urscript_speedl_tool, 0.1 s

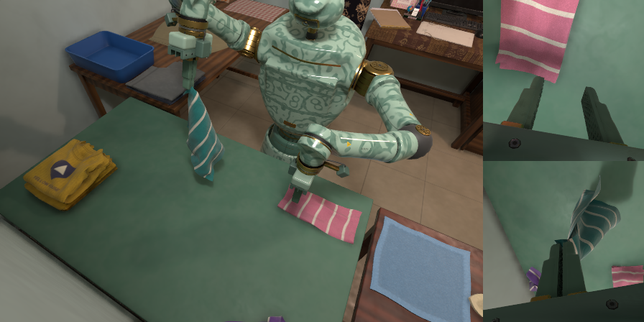R -125 396 589, -16 95 -26, 49 31 82, 2. L 192 640 421, 0 100 -1, -49 0 -87, 44. Base. Camera 1541, 3 77 64, 100 -3 0

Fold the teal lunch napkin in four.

speedl(in_tool([-0.008, -0.003, 0.004, -0.02, 0.02, 0.30]), a=5) # right
rq_move(242) # right
speedl(in_tool([0.000, 0.000, 0.000, 0.00, 0.00, 0.00]), a=5) # left
rq_move(153) # left
set_base([0.000, 0.000, 0.00])
